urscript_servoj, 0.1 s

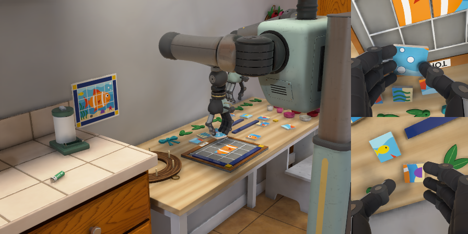R joints 100 33 -126 61 -66 21 39, 654 -362 824, 1 1 -100, 15 99 1, 39, tips 0 -29 145, 23 27 146, 0 27 146, -23 27 146. L joints 91 7 -108 96 -72 -1 79, 454 -24 787, 0 0 -100, 18 98 0, 30, tips 0 22 145, 23 -26 146, 0 -26 146, -23 -25 147. Torso joints 673. Base. Camera -686 1192 1410, 72 -62 -32, -66 -75 -3
servoj([1.7486, 0.5817, -2.1948, 1.0683, -1.1489, 0.3745, 0.6768]) # right
rq_move(177) # right
set_thumb([0.000, -0.029, 0.145]) # right
set_index([0.023, 0.027, 0.146]) # right
set_middle([0.000, 0.027, 0.146]) # right
set_ring([-0.023, 0.027, 0.146]) # right
servoj([1.5938, 0.1138, -1.8826, 1.6833, -1.2562, -0.0158, 1.3782]) # left
rq_move(193) # left
set_thumb([0.000, 0.022, 0.145]) # left
set_index([0.023, -0.026, 0.146]) # left
set_middle([0.000, -0.026, 0.146]) # left
set_ring([-0.023, -0.025, 0.147]) # left
set_torso([0.673])
set_base([0.000, 0.000, 0.0000])

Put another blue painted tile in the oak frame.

servoj([1.7499, 0.5811, -2.1944, 1.0690, -1.1505, 0.3749, 0.6774]) # right
set_thumb([0.000, -0.030, 0.145]) # right
set_index([0.023, 0.028, 0.146]) # right
set_middle([0.000, 0.028, 0.146]) # right
set_ring([-0.023, 0.028, 0.146]) # right
servoj([1.5802, 0.0406, -1.9004, 1.6523, -1.2298, -0.0185, 1.6917]) # left
rq_move(224) # left
set_thumb([0.000, 0.008, 0.140]) # left
set_index([0.023, -0.021, 0.145]) # left
set_middle([0.000, -0.021, 0.145]) # left
set_ring([-0.023, -0.015, 0.144]) # left
set_base([0.000, 0.000, 0.0002])
